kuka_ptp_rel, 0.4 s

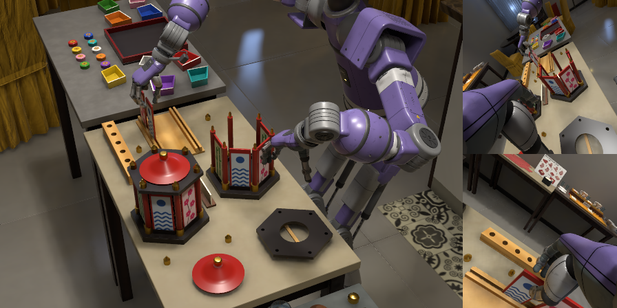R joints 125 49 -116 96 61 -48 62, 601 -222 115, 0 0 -100, 100 2 0, 22, tips 15 29 124, 24 66 125, 6 66 125, -10 40 66. L joints 50 67 2 99 103 -99 -49, 415 364 223, 0 0 -100, -36 93 0, 96, tips 15 12 123, 21 -106 124, 4 -106 125, -13 -107 122. Torso joints 447. Base. Camera 1036 1502 1270, -30 -73 -61, -92 39 -2

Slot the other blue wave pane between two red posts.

R: PTP_REL {A1 -0.84, A2 -0.07, A3 0.00, A4 -0.32, A5 -0.77, A6 0.51, A7 0.38}
R: GRIP(22.6)
L: PTP_REL {A1 0.11, A2 -0.03, A3 -0.11, A4 0.02, A5 -0.04, A6 0.00, A7 0.06}
